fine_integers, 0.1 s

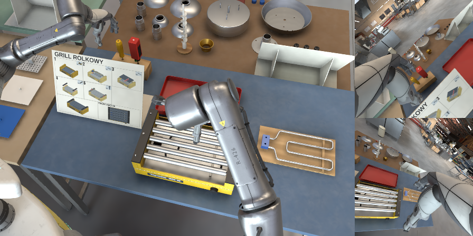R 555 -231 520, 0 0 -100, 100 0 0, 104, tips 9 -10 133, 25 112 135, 7 113 135, -11 113 131. L 725 353 381, -2 -1 -100, -99 -15 2, 69, tips 12 -9 134, 25 -96 136, 6 -93 135, -10 -44 72. Base. Camera 146 -482 1280, 41 36 -84, 61 -79 -4
55489,-23061,51994,-22210,-22215,25,10370,876,-997,13307,2490,11225,13492,653,11268,13534,-1139,11308,13135,72482,35309,38063,23682,-20392,-130,6912,1180,-907,13378,2545,-9587,13557,635,-9291,13529,-1047,-4369,7161,0,0,0

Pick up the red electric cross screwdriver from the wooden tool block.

55540,-23070,51976,-22206,-22216,45,10370,877,-993,13308,2491,11221,13493,655,11266,13535,-1140,11305,13136,77428,37073,34318,24343,-19854,28,6727,1200,-1224,13375,2546,-9384,13554,686,-9154,13529,-1039,-4390,7185,-9,7,-1
